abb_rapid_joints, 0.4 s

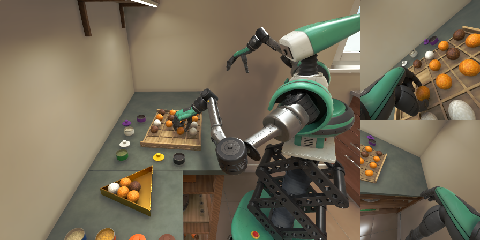R joints 122 70 -73 129 -93 95 -122, 421 -209 251, 0 0 -100, 100 0 0, 96, tips 15 -12 123, 21 106 124, 4 106 125, -13 107 122, -28 104 102. L joints 57 57 -48 124 28 -98 77, 526 260 42, 13 7 -99, -85 -51 -14, 21, tips 15 -21 124, 15 -71 125, 7 -43 73, -10 -40 65, -22 -39 59. Torso joints 204. Camera 70 963 544, 48 -74 -47, -84 -54 -1
T_ROB_R: MoveAbsJ [121.6,69.9,-73.1,128.7,-92.5,95.2,-122.1], vmax, fine, tool0;
T_ROB_R: g_MoveTo 96.0;
T_ROB_R: Set_thumb [14.9,-12.0,123.1];
T_ROB_R: Set_index [21.1,105.6,124.2];
T_ROB_R: Set_middle [3.9,106.3,125.3];
T_ROB_R: Set_ring [-12.5,106.7,121.6];
T_ROB_R: Set_little [-28.1,104.3,102.2];
T_ROB_L: MoveAbsJ [56.8,57.0,-47.7,123.5,27.8,-98.2,77.3], vmax, fine, tool0;
T_ROB_L: g_MoveTo 21.3;
T_ROB_L: Set_thumb [15.1,-20.6,124.2];
T_ROB_L: Set_index [15.2,-70.8,125.3];
T_ROB_L: Set_middle [6.7,-43.0,73.3];
T_ROB_L: Set_ring [-10.2,-40.0,65.0];
T_ROB_L: Set_little [-21.6,-39.4,58.7];
Set_torso [204.5];

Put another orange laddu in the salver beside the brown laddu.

T_ROB_L: MoveAbsJ [59.1,58.0,-44.8,124.1,31.4,-100.3,75.0], vmax, fine, tool0;
T_ROB_L: g_MoveTo 5.7;
T_ROB_L: Set_thumb [15.2,-25.4,123.5];
T_ROB_L: Set_index [15.3,-66.4,124.5];
T_ROB_L: Set_middle [6.8,-43.1,69.0];
T_ROB_L: Set_ring [-10.2,-40.0,62.0];
T_ROB_L: Set_little [-21.1,-40.5,54.9];
